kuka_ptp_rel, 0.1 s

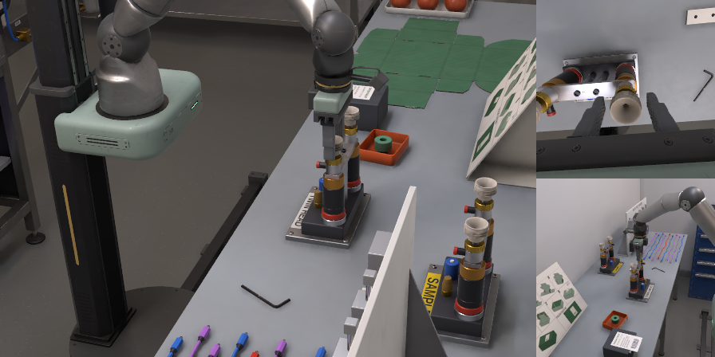R joints 2 37 -29 89 20 59 -36, 566 -208 208, 0 0 -100, 0 -100 0, 54. Torso joints 529. Base. Camera 940 -1644 999, -29 82 -50, 95 31 -4

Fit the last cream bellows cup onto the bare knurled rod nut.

PTP_REL {A1 -0.05, A2 -0.40, A3 -0.13, A4 -0.51, A5 -0.30, A6 0.88, A7 0.25}
